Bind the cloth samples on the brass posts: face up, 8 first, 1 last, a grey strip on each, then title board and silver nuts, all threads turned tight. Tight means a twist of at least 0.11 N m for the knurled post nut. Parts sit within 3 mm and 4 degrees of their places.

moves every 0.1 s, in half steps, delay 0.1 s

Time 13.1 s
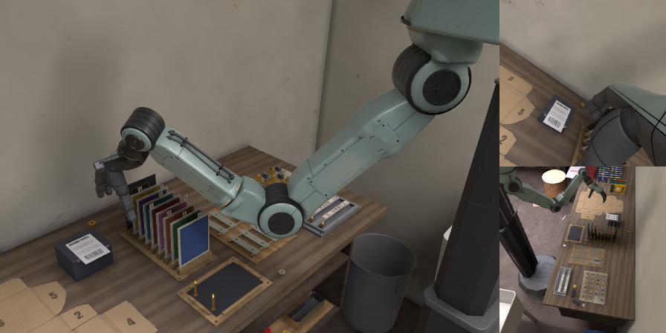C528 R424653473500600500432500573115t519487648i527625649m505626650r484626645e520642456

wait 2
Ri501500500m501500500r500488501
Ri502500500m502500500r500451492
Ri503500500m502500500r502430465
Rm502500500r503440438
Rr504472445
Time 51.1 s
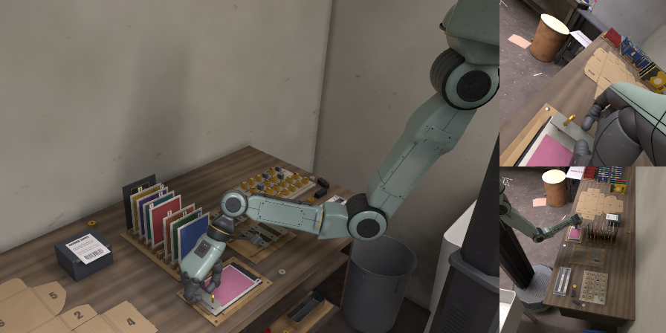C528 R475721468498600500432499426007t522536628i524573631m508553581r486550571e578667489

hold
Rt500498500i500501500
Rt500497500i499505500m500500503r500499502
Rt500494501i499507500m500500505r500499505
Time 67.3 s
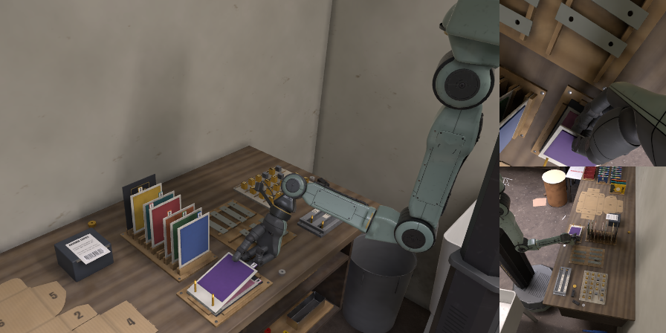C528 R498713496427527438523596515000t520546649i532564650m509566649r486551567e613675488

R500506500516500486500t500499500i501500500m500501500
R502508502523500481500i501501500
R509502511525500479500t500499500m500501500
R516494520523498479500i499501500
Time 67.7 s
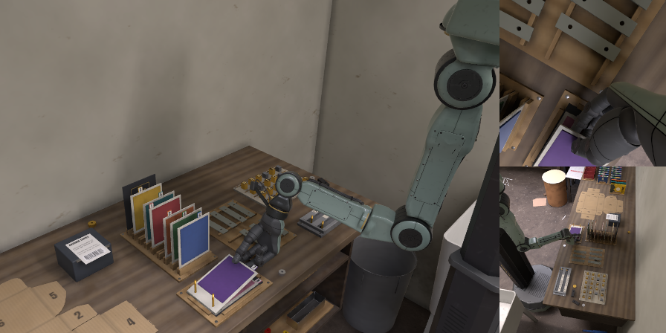C528 R498715497431544443535590528004t520544649i533566650m509568650r486551567e610675489

R523486523520494482500t500498500i499503500m500503500
R528482521520486486500t500494500i499507500m500506500r500499503
R530482518518478488500t500491500i499510500m500510500r500497507
R531482512515472490500t500490500i499511500m499511500r500498509
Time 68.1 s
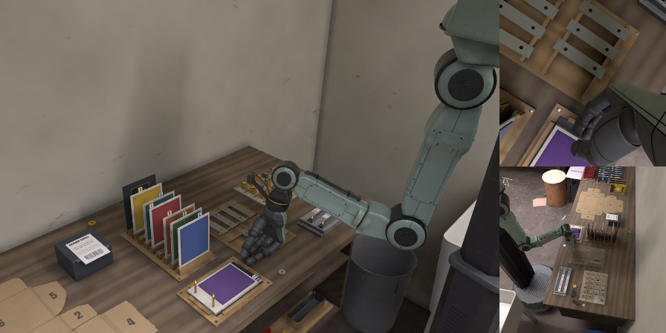C528 R504712502442561446542579544012t520541649i531571650m509572650r486551569e607674490

R529480510513468492500m499507500r500498507
R527482509513468492500t500496500r500500505
R521486509509476493500r500500503
R514492504505484495500
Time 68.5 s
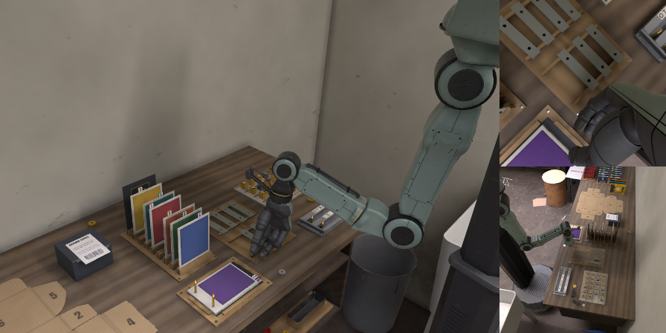C528 R511709504459570442536571560029t520532649i531580650m508581650r486548578e605674490

R508496501r500500501
R502498500502498500500
hold
hold
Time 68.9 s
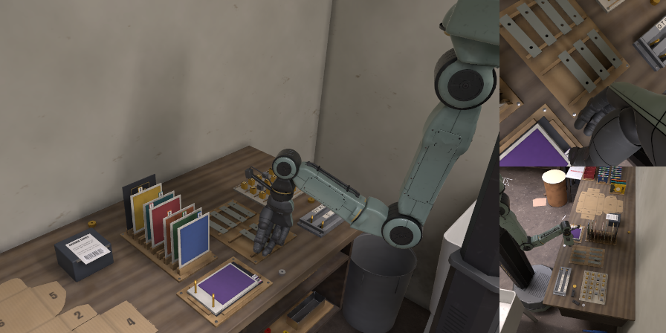C528 R513708504463572441534570563029t520532649i531580650m508581650r486548579e604674490

Ri500501500
Rt500495501i500507502m500496497
Rt500482503i497521503m499481484
Rt500468501i494532501m499475465
Rt500464498i491535497m500478452
Rt500472496i493524495m501490459
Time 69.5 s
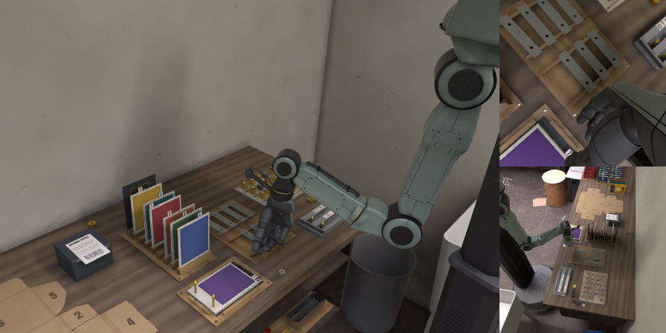C528 R513708504462572441534570563047t519515652i528601653m507562632r486548579e604674490

Ri495512497m501497480
Rm500499493
Rm500500496
R500500500500498500500t500505501i499499500
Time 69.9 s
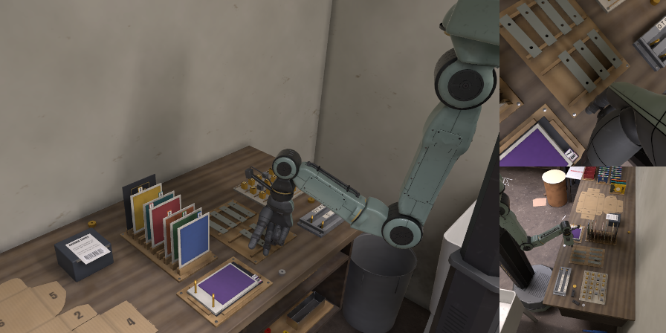C528 R513708504462572441534570563081t519488648i520625649m508552593r486548579e604674490

R500500504500490502500t500509501i499497501
R497502510500480504500t500511501i499494501
R494502515497466506500t500511500i500493500
R491502521497452508500t500510500i500491500
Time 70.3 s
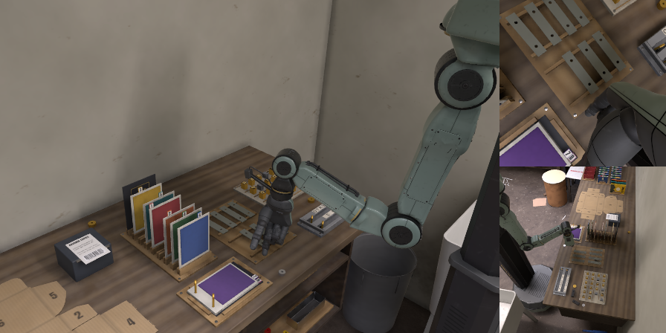C528 R513708505466571438528570566070t520496649i519619650m508552590r486548579e604674491

R491502523499446510500t500511500i500491500
R491504523501446512500t500509498i500490500
R491502523500446514500t500510491i500489496
R493502521500446514500t501511484i500490492
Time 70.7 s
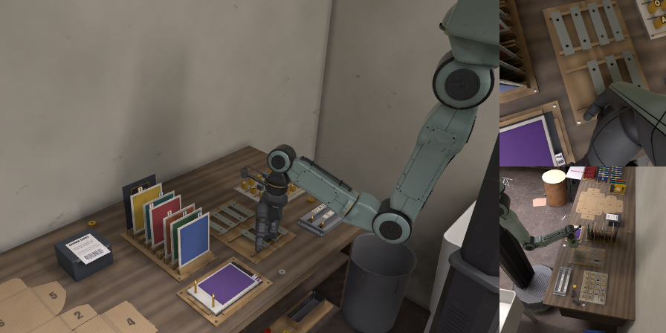C528 R512709509488568428496572569051t520509649i519607650m508552590r486548579e599673495

R491502521500446516500t502510482i501491487
R491502521500446516500i502492485
R492502519502446518500t501506494i502491488
R494504519502448518500t501506499i502491494
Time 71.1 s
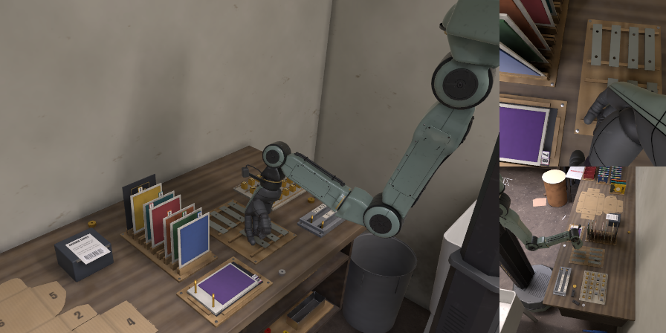C528 R511709514510568427460570560031t522522630i521592637m508552590r486548579e594671499

R494504519502448520500t501504500i501497498
R494502517504448521500t500501500i500497500
R494502517505448523500i500496500
R494502517505448523500t500501500
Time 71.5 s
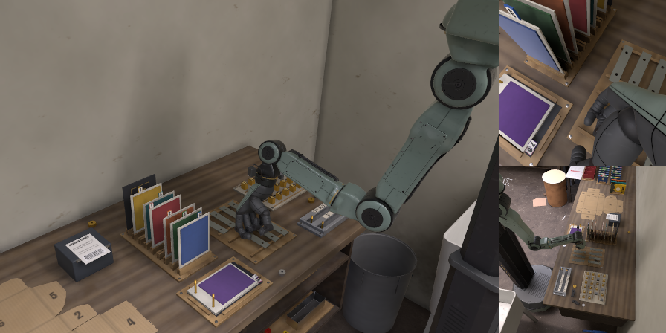C528 R510710519528572437430560538022t522527629i522585630m508552590r486548579e590670503

R496502518505450523500t500502500i500499500
R498502518505450525500t501505499i501495498m500500499r500500499
R498502518505450527500t500501500i500499500m500501500r500500501
R498504516507450527500i500499500
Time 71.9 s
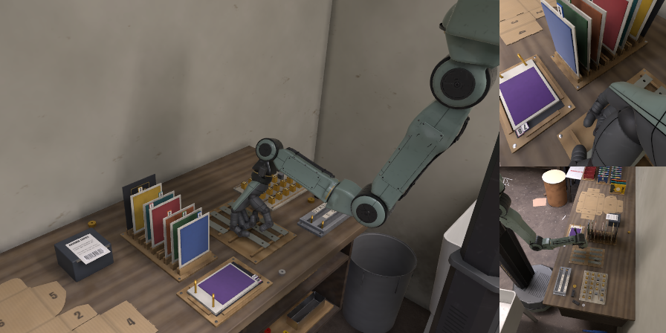C528 R509711523536580453411545509019t522529628i523581630m508552589r486548579e588669506

R498502516509452527500t500501501i500502501m500500501r500500501
R498502516509452527500
R500502518511452529500i500501500
R500502518511454529500
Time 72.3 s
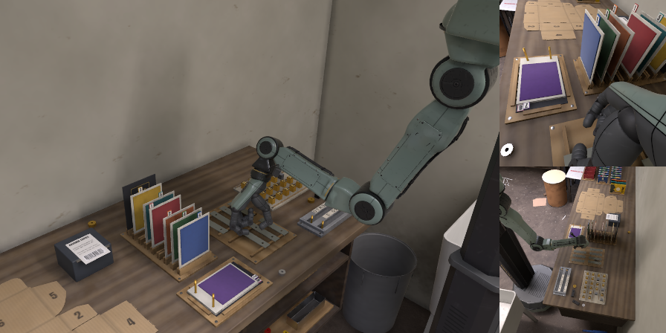C528 R509712528533590471407526476017t522531629i523581630m508552590r486548580e587668507

R502502516511454529500
R502504516513454530500
R502504518512456532500
R502506518513460530500
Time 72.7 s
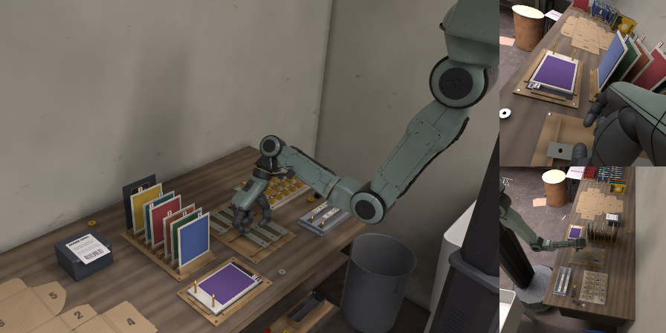C528 R509713532518598489417509445016t523531629i523582630m508552590r486548580e588668508

R503514512509472521500
R502522504505486511500
R502526502503492506500
R502524504503492506500
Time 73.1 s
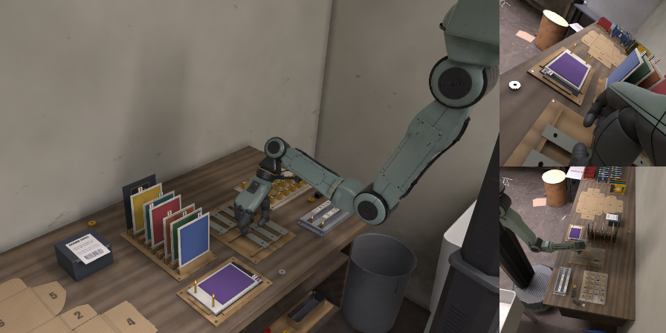C528 R508716535503600498430501429016t523531629i523582630m508552590r486548580e590669508

R502514502
hold
hold
R498506500
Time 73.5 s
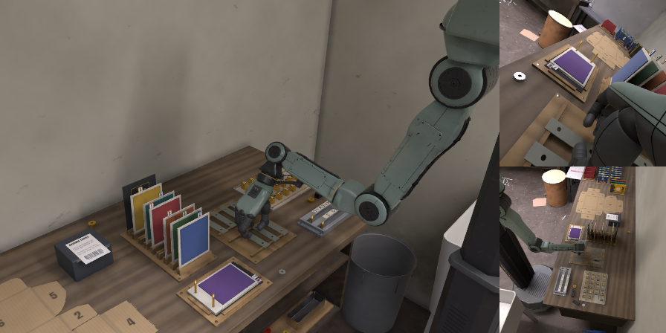C528 R508719536500600500432500426016t523531629i523582630m508552590r486548580e591669508

R498512500
R500520500
R502524500
R502520500
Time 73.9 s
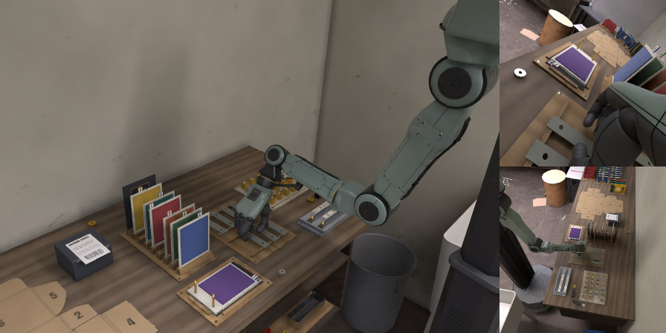C528 R508723536500600500432500426016t523531629i523582630m508552590r486548580e591669508

R500514500
R500508500
hold
hold
Rt500501500i500498500
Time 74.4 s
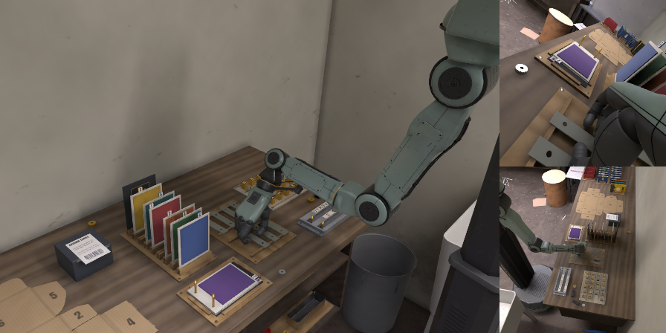C528 R508725536500600500432500426016t523532629i523582630m508552590r486548580e591669507

Rt499504500i500495500
Rt500504500
Ri501495500
Rt500502500i500495500
Ri501495500
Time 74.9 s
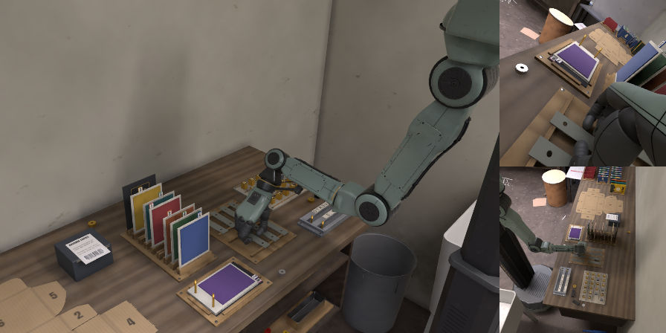C528 R508725536500600500432500426010t522536629i523577631m508552590r486548580e591669507

Rt500502500i501495500
Rt500499499i500499499m500500499r500500499
Rt500502499i500497498m500500497r500500497
Ri500498498m500500496r500500496
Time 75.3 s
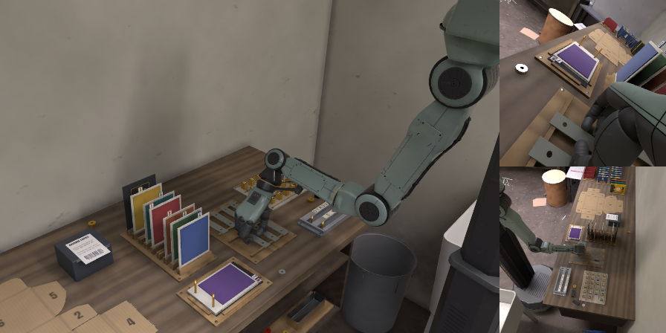C528 R508725536500600500432500427008t522536629i524574631m508552590r486548580e591669507

Rt501504499i501497499m500500496
R500496500m500500496r500500496
R498490498m500500496
R499482494i500496499m500500496r500501497
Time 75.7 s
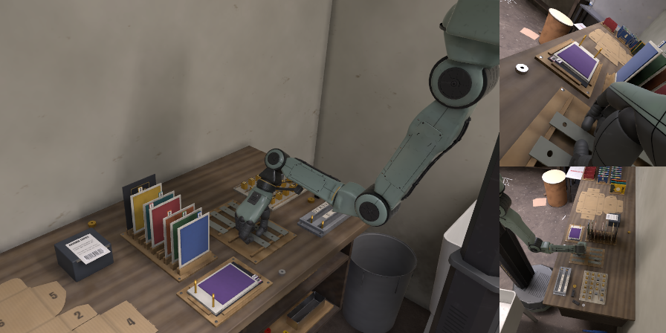C528 R508725536500600500432500427007t522536628i524573630m508552585r486548575e591669507

R502476484
R503472458t500505498i500495498m500500497r500501497
R502470432
R500470413t500506498m500501497r500501497
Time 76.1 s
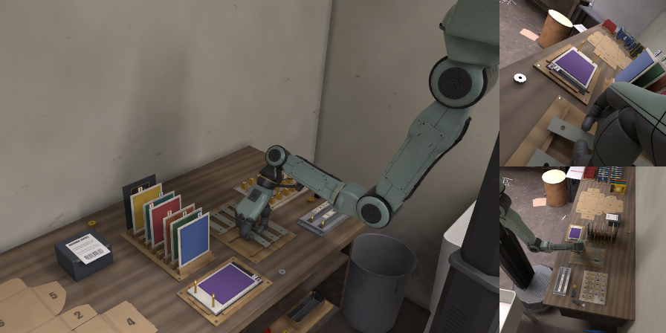C528 R508720531500600500432500427007t523536629i524573631m508552580r486549572e593670505

R495472407
R479480407m500501497r500501498
R461486411
R448490413
